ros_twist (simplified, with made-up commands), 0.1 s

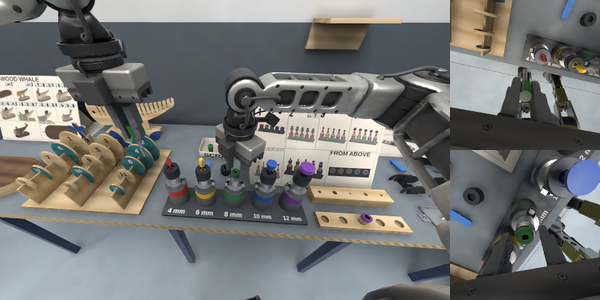R 373 -101 159, 0 0 -100, -89 -46 -1, 40. L 410 112 287, 0 0 -100, -27 -96 0, 15. Base. Camera 122 -18 462, 73 -16 -66, -21 -98 0

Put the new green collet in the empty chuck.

right_twist: {linear: {x: 0.000, y: 0.000, z: 0.070}, angular: {x: 0.00, y: 0.00, z: 0.00}}
right_gripper: {position: 0.040}
left_twist: {linear: {x: 0.000, y: 0.000, z: 0.000}, angular: {x: 0.00, y: 0.00, z: 0.00}}
left_gripper: {position: 0.000}
cmd_vel: {linear: {x: 0.000, y: 0.000}, angular: {z: 0.00}}
